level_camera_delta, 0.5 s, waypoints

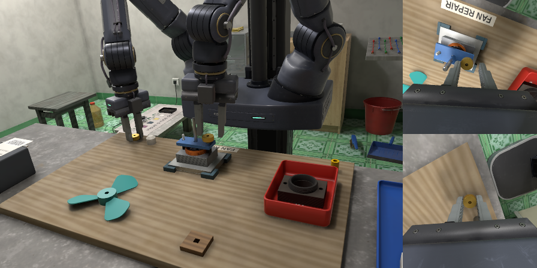R -223 352 845, 0 100 0, 72 0 69, 25. L -4 276 656, -7 100 3, 97 7 -24, 36. Base. Camera 386, -4 40 92, 100 9 0

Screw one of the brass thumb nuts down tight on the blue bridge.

R500500500500500500488 L494505503509361495500 B500500500
